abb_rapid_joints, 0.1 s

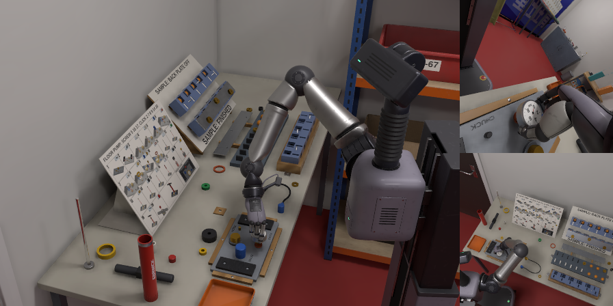R joints 137 35 14 123 -2 -27 -106, 360 -93 63, 0 -1 -100, -14 99 -1, 29, tips 13 10 104, 12 66 105, 5 38 53, -8 36 48. Torso joints 702. Base. Camera 400 1149 1126, 3 -85 -53, -100 -4 0
MoveAbsJ [137.0,35.0,14.4,122.7,-2.0,-27.1,-105.9], vmax, fine, tool0;
g_MoveTo 29.0;
Set_thumb [12.5,10.4,104.2];
Set_index [12.0,66.2,105.0];
Set_middle [5.4,37.9,53.2];
Set_ring [-8.4,35.6,47.7];
Set_torso [702.1];
Set_base [0.0,0.0,0.0];

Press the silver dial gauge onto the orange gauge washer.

MoveAbsJ [136.0,35.6,14.6,122.3,-2.1,-27.1,-106.4], vmax, fine, tool0;
g_MoveTo 13.6;
Set_thumb [12.8,19.6,103.3];
Set_index [13.6,57.6,104.0];
Set_middle [5.4,38.0,53.1];
Set_ring [-8.3,35.6,47.6];
Set_base [0.1,0.1,0.0];
